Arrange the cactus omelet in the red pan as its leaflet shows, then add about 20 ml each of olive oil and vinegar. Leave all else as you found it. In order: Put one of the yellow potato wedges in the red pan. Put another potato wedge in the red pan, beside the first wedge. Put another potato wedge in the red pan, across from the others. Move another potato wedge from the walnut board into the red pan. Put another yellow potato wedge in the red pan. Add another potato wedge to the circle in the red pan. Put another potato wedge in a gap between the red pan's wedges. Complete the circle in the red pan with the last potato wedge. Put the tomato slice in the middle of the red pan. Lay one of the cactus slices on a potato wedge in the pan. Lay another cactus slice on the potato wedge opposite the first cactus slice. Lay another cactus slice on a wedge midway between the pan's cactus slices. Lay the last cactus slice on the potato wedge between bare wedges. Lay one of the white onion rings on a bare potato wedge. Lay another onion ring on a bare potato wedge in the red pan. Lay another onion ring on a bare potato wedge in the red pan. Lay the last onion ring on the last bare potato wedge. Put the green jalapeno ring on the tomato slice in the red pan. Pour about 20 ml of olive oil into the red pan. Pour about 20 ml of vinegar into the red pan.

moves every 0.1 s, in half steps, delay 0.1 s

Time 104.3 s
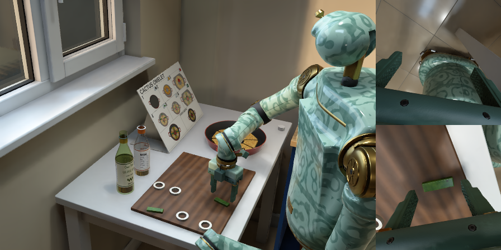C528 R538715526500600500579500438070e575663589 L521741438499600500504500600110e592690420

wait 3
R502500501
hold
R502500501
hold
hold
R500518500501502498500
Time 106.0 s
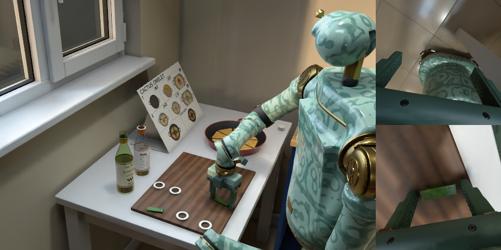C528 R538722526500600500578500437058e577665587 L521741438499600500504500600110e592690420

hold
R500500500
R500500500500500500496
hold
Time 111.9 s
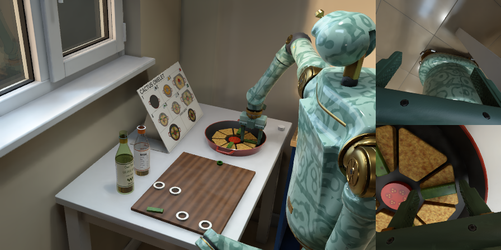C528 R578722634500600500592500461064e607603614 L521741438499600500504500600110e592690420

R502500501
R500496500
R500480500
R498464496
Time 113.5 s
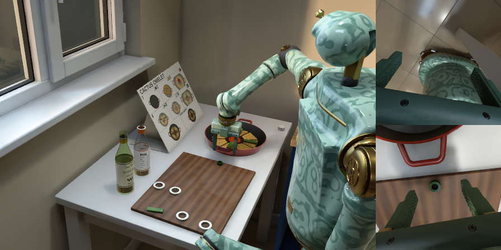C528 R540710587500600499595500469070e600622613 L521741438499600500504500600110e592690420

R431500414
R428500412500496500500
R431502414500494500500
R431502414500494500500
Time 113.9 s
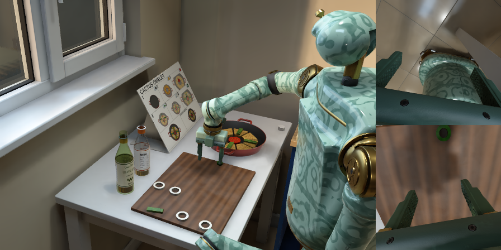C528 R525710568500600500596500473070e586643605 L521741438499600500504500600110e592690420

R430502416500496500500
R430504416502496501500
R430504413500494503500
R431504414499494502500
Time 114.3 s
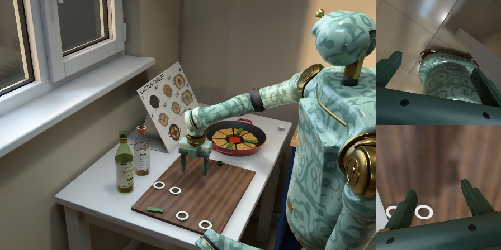C528 R509710549500600500597500476070e569654591 L521741438499600500504500600110e592690420

R433506415500496500500
R431506414502496501500
R430506413500496503500
R433508415499494502500
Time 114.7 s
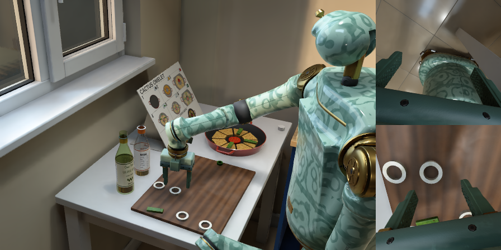C528 R494712530501600500598500480070e552658573 L521741438499600500504500600110e592690420

R439510424
R445512432500496503500
R458514448
R471512467499498502500
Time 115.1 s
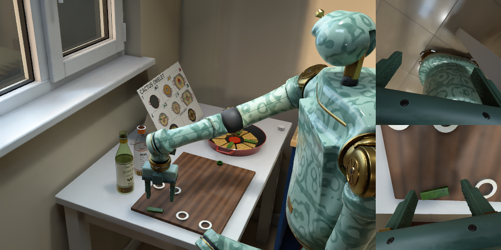C528 R482714515501600501599499483070e543656555 L521741438499600500504500600110e592690420

R485508484
R495504496
hold
hold
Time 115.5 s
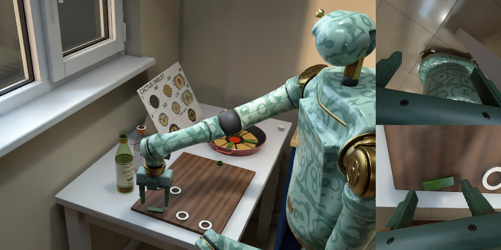C528 R480715513500600500599500483070e541656552 L521741438499600500504500600110e592690420

hold
hold
R502520501
R503538500502502501500
R501534498
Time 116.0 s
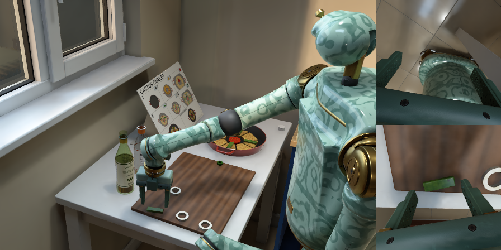C528 R480718513500600500599500483070e542657551 L521741438499600500504500600110e592690420

R500522500
R502510501499500502500
hold
hold
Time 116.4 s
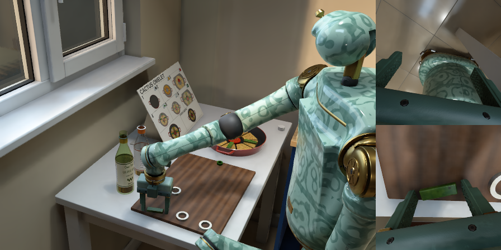C528 R480722513499600500598501483070e543658550 L521741438499600500504500600110e592690420

R500498500500500500488
hold
hold
R501500498
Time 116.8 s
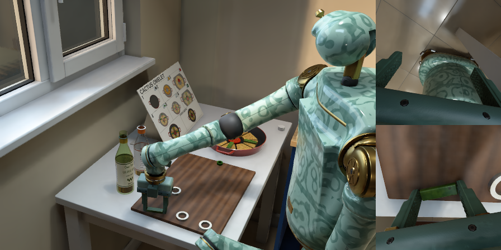C528 R480722513500600500598500483058e543658550 L521741438499600500504500600110e592690420

R501500498500500500496
hold
hold
hold
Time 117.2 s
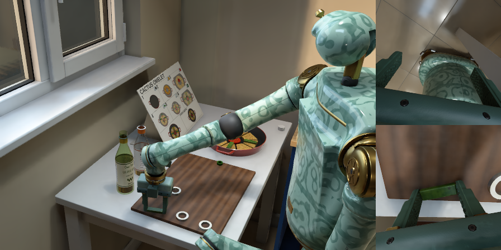C528 R480722513500600500598500483054e542658550 L521741438499600500504500600110e592690420

hold
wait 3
R500480500
R503462503
R513460525500502500500
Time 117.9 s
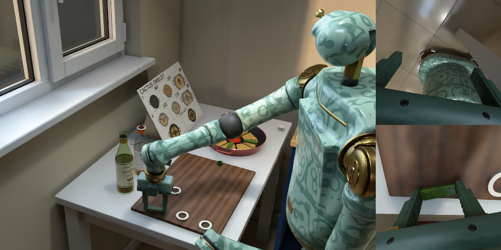C528 R480718513499600500598501483054e542657552 L521741438499600500504500600110e592690420

R525466551
R537474577500504497500
R545480592500506497500
R548484597
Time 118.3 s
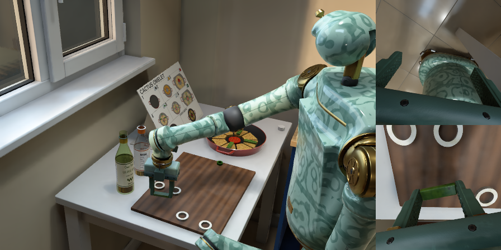C528 R487712528500600500598500480054e549657568 L521741438499600500504500600110e592690420

R548486597500504500500
R548490597501506498500
R548490597501506498500e559488572
R548492597498504499500e561486566
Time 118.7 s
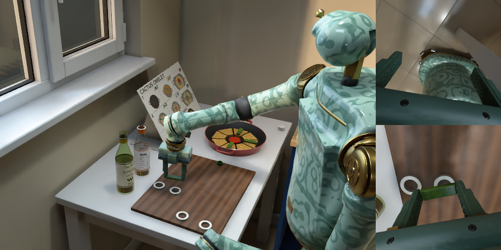C528 R498710549499600500597501476054e561655585 L521741438499600500504500600110e592690420

R550492599500504497500
R548492600501506498500
R548494597500506500500
R548496600500504500500
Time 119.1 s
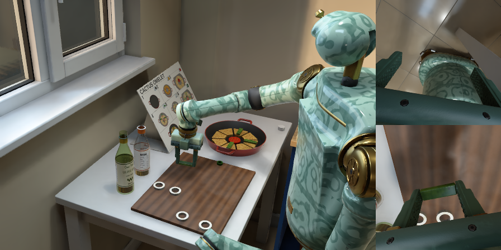C528 R508709571499600500596501472054e576649599 L521741438499600500504500600110e592690420

R548496597501504498500
R548496597501506498500
R547496596
R547498596500504500500
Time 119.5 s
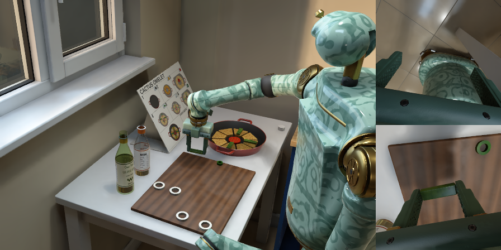C528 R518708592500600500595500469054e588639608 L521741438499600500504500600110e592690420

R548500597500506500500
R548500597500506500500
R547500596500506500500
R547502596
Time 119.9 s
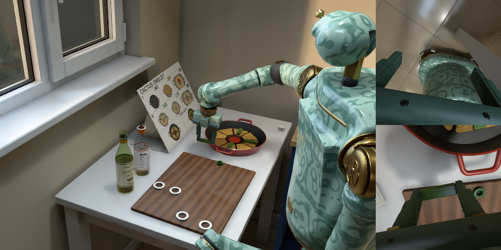C528 R530709616500600500594500465054e597628612 L521741438499600500504500600110e592690420

R547506596501504498500
R548508597501506498500
R545512595500506500500
R543516588500504500500
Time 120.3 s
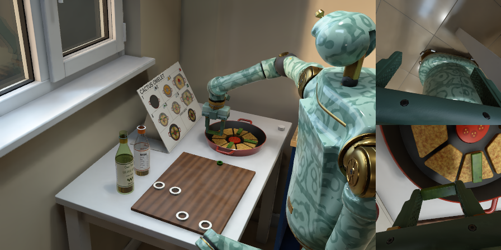C528 R539711635500600500592500462054e600622613 L521741438499600500504500600110e592690420

R536520574500504500500
R526524552
R518528531
R507518514
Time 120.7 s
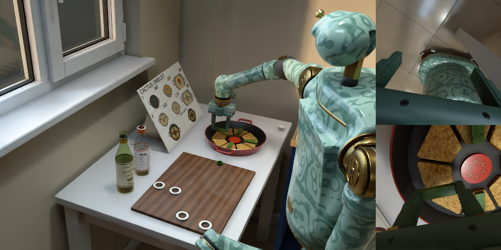C528 R545716647500600499592500460054e599627613 L521741438499600500504500600110e592690420

hold
hold
R501500498
R501502498
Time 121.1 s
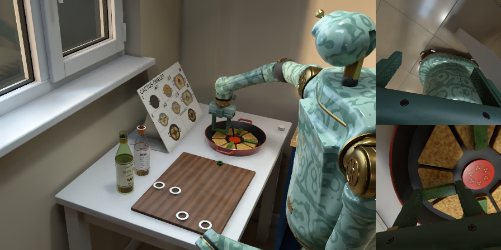C528 R545717648500600500592500460054e599628612 L521741438499600500504500600110e592690420

R502512501503500500500
R500524503
R499522502500498500500
R500516500500498500510
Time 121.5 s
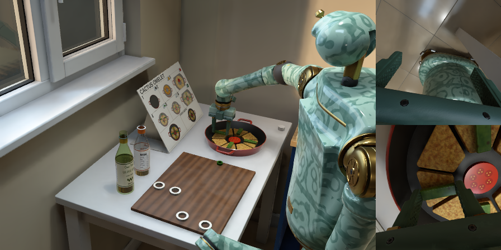C528 R545721648500600500592500461054e598632612 L521741438499600500504500600110e592690420

hold
R501502498
hold
R500496500
R500480500
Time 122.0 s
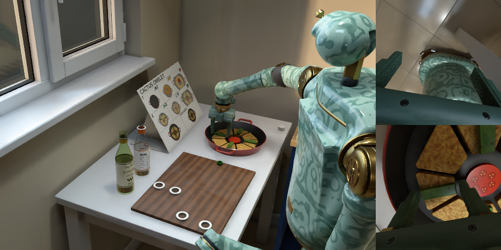C528 R545722648500600501592500461064e598632611 L521741438499600500504500600110e592690420

R498464496
R490458478
R476460458500500500492
R461468438
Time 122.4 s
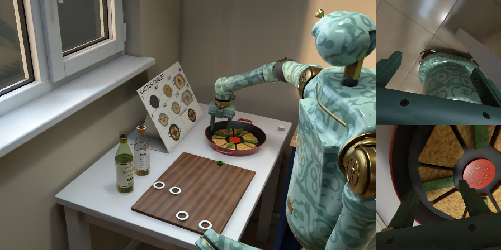C528 R543715645500600501592500461063e600625613 L521741438499600500504500600110e592690420

R451476423
R446482416
R446488413
R446492413497498500500
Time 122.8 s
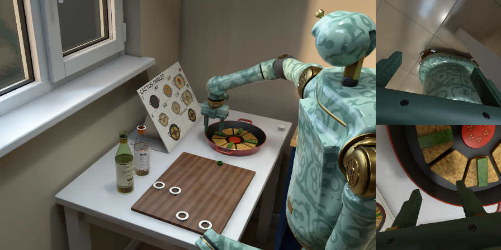C528 R533710628500600501592500461056e597627612 L521741438499600500504500600110e592690420

R446494413
R446494413
R446496413
R444498415
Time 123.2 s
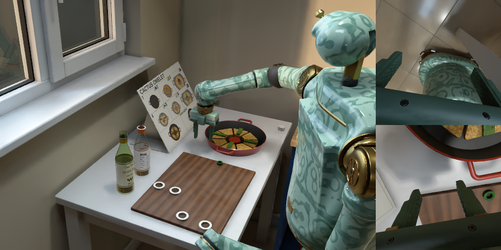C528 R520708609500600500592500462056e590637609 L521741438499600500504500600110e592690420

R444500412
R446500413502498501500
R447502414
R447502414
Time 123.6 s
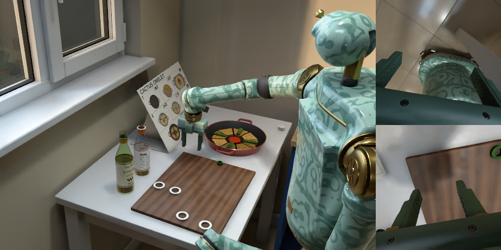C528 R507708588500600501593500462056e578646602 L521741438499600500504500600110e592690420

R444504412
R444506412
R446506416
R446508413499498502500
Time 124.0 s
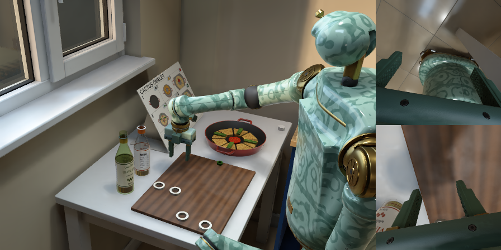C528 R496709571500600501593500462056e564651590 L521741438499600500504500600110e592690420

R446512416
R452516421
R460518433
R470520453
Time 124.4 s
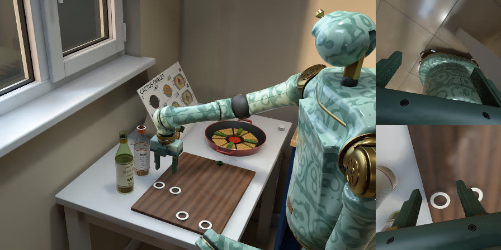C528 R485712553500600501593500463056e552654576 L521741438499600500504500600110e592690420

R479520469
R492514485
R498504496
hold
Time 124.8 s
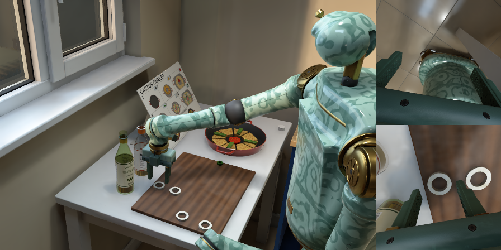C528 R481716547500600501593500463056e549655572 L521741438499600500504500600110e592690420

hold
R503516500
R506530500498498499500
R503530500
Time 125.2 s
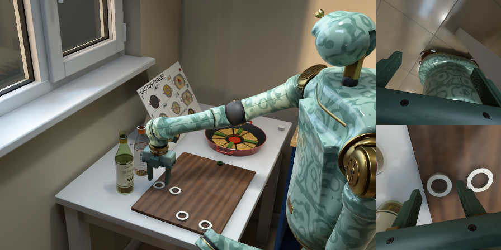C528 R481719547500600500593500464056e550656571 L521741438499600500504500600110e592690420

R500518500
R501510498
hold
hold
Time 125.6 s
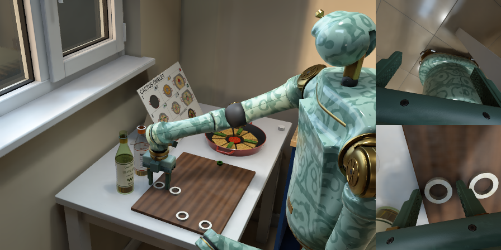C528 R481722547500600500593500464056e550657570 L521741438499600500504500600110e592690420

R502498501500500500482
hold
hold
hold
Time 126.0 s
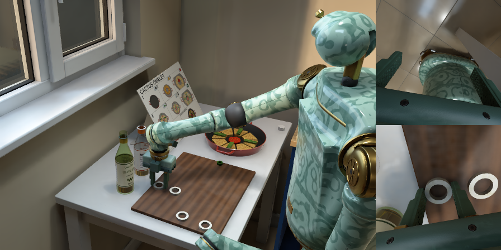C528 R482722547500600500593500464039e550657570 L521741438499600500504500600110e592690420

R500496500
R500480500
R503464503
R516462522
R530468545
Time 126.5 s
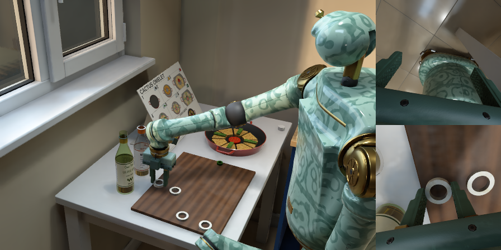C528 R482717548500600500593500464039e551656574 L521741438499600500504500600110e592690420

R544476565
R554482578500502500500
R559486585
R559490588
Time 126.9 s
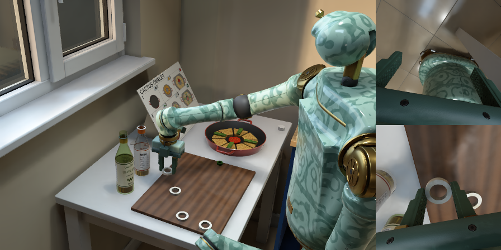C528 R492712563499600500593501464039e563653588 L521741438499600500504500600110e592690420

R557492587
R559492588
R559492588
R557494587
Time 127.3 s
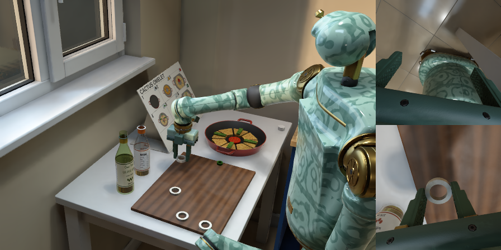C528 R504711582499600500593501463039e577647601 L521741438499600500504500600110e592690420

R557496584498502499500
R559496585
R557496587
R556498585501500498500
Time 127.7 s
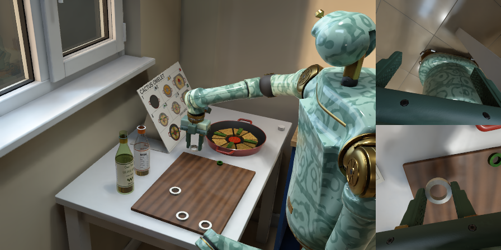C528 R518710604500600499593500462039e589638608 L521741438499600500504500600110e592690420

R557500587
R557500584
R557500587500502500500
R556500585
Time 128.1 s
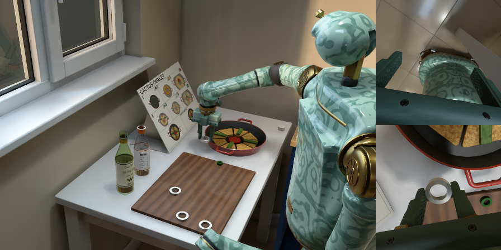C528 R529710620500600500593500462039e597627612 L521741438499600500504500600110e592690420

R556502585
R557504584
R559506585
R557508587
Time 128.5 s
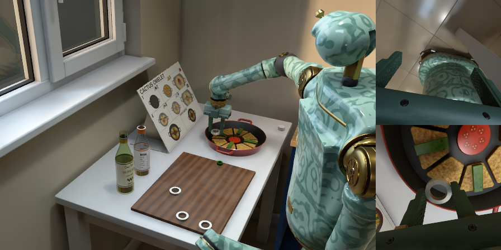C528 R542711639500600499592500461039e600621614 L521741438499600500504500600110e592690420

R551512579501502498500
R544516565
R535518549
R521518531
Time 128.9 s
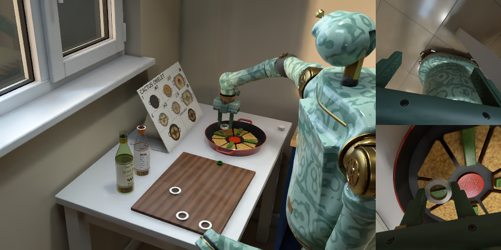C528 R553714655501600499592499461039e600626613 L521741438499600500504500600110e592690420

R509512513
hold
hold
hold
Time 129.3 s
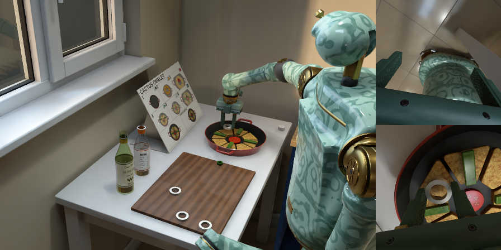C528 R554717658501600500592499461039e600628612 L521741438499600500504500600110e592690420

R500514500502500501500
R500528500
R500526500
R498516499499500502511
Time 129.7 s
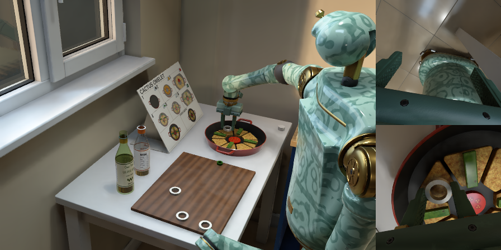C528 R554721658500600500592500461039e599632611 L521741438499600500504500600110e592690420

R501506498
hold
hold
R500496500
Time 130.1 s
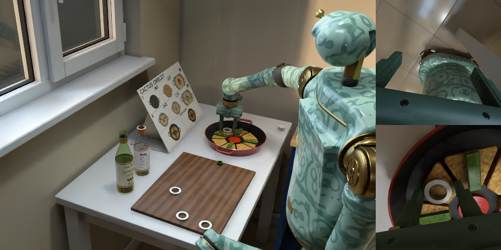C528 R554722658499600500592500461050e598633611 L521741438499600500504500600110e592690420

R500480500
R498466496
R488462474
R475468447500500500506
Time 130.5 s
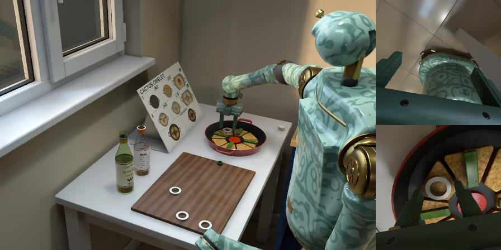C528 R554717657499600500592501461050e600626613 L521741438499600500504500600110e592690420

R463476420
R455484405
R452490400
R452492400499498502500
